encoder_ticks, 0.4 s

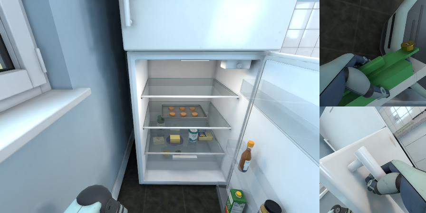R joints 79 128 136 79 55 -87 -17, 192 -503 976, 20 98 -1, 98 -20 0, 0, tips 13 43 101, 18 47 105, 4 35 102, -11 39 101. L joints 88 -9 2 76 -2 -41 -21, 324 143 320, -84 33 -44, -30 41 86, 62, tips 12 -5 106, 18 -82 106, 3 -77 106, -11 -77 103. Torso joints 367. Base. Head 0 25. Camera 146 -2 1133, 91 0 -42, 0 -100 0
2953,3504,3598,2948,2669,1056,1856,0,13,43,101,18,47,105,4,35,102,-11,39,101,3051,1945,2073,2914,2026,1582,1807,62,12,-5,106,18,-82,106,3,-77,106,-11,-77,103,367,0,0,2048,2048,2331

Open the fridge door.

2949,3514,3588,2924,2659,1065,1855,0,14,49,98,17,38,101,4,36,102,-10,39,101,3056,1943,2073,2920,2027,1584,1809,47,14,-39,101,17,-67,108,4,-61,104,-10,-69,103,367,0,0,2048,2048,2331
